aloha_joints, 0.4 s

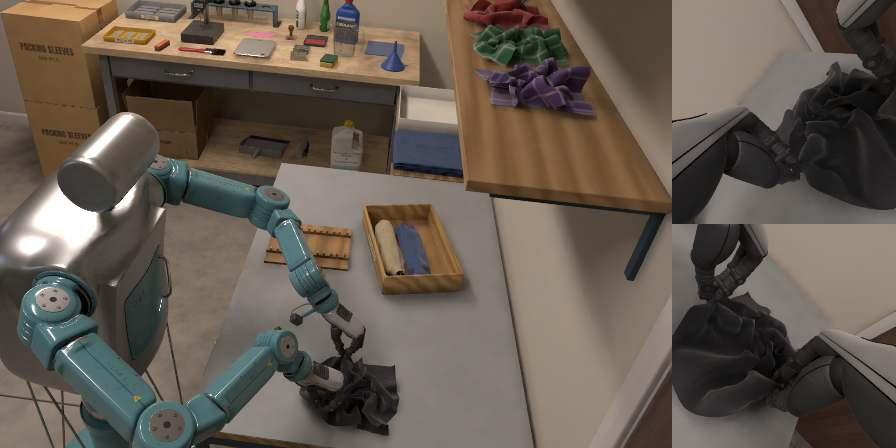R joints 79 33 -83 99 39 -69 64, 578 -108 851, 1 0 -100, 99 14 1, 0, tips 15 34 125, 23 49 125, 3 49 126. L joints 79 19 -81 85 37 -71 62, 607 45 852, 1 0 -100, -99 13 -1, 0, tips 14 -37 125, 20 -52 126, 4 -48 126. Torso joints 256. Base. Camera 642 -938 1960, -7 80 -59, 99 13 6
[1.381, 0.336, -1.414, 1.487, 0.653, -1.231, 1.090, 0.00, 0.014, -0.037, 0.125, 0.020, -0.052, 0.126, 0.004, -0.048, 0.126, 1.377, 0.574, -1.447, 1.731, 0.674, -1.211, 1.122, 0.00, 0.015, 0.034, 0.125, 0.023, 0.049, 0.125, 0.003, 0.049, 0.126, 0.256, 0.000, 0.000, 0.000]

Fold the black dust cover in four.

[1.436, 0.431, -1.369, 1.657, 0.636, -1.323, 1.138, 0.00, 0.017, -0.061, 0.117, 0.019, -0.037, 0.121, 0.005, -0.040, 0.122, 1.465, 0.571, -1.421, 1.795, 0.672, -1.295, 1.176, 0.00, 0.017, 0.058, 0.116, 0.020, 0.036, 0.119, 0.005, 0.040, 0.121, 0.255, 0.000, 0.000, 0.000]
